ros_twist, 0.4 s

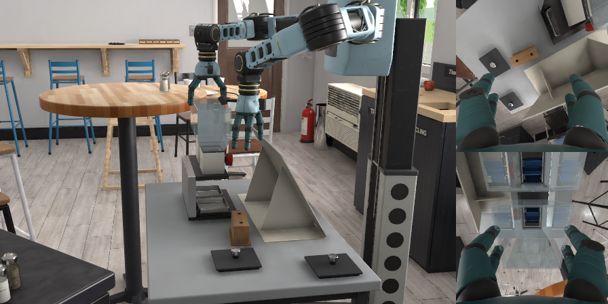R 514 -69 359, 0 -2 -100, 98 18 0, 100, tips 19 -58 132, 19 58 132, -19 58 132, -19 -58 132. L 382 225 291, 0 0 -100, -34 -94 0, 112, tips 18 66 131, 19 -66 131, -19 -66 131, -19 66 131. Base. Camera 425 1644 633, 1 -97 -26, -100 -1 1

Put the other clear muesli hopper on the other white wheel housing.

right_twist: {linear: {x: 0.000, y: 0.000, z: 0.000}, angular: {x: 0.00, y: 0.00, z: 0.00}}
right_gripper: {position: 0.077}
right_thumb: {thumb_x: 0.000, thumb_y: -0.084, thumb_z: 0.002}
right_index: {index_x: 0.000, index_y: 0.130, index_z: 0.020}
right_middle: {middle_x: 0.000, middle_y: 0.130, middle_z: 0.020}
right_ring: {ring_x: 0.000, ring_y: -0.130, ring_z: 0.020}
left_twist: {linear: {x: -0.078, y: 0.070, z: 0.015}, angular: {x: -0.06, y: 0.02, z: -0.04}}
left_gripper: {position: 0.091}
left_thumb: {thumb_x: 0.000, thumb_y: -0.031, thumb_z: 0.000}
left_index: {index_x: 0.000, index_y: 0.033, index_z: 0.000}
left_middle: {middle_x: 0.000, middle_y: 0.033, middle_z: 0.000}
left_ring: {ring_x: 0.000, ring_y: -0.030, ring_z: 0.000}
cmd_vel: {linear: {x: 0.000, y: 0.000}, angular: {z: 0.000}}
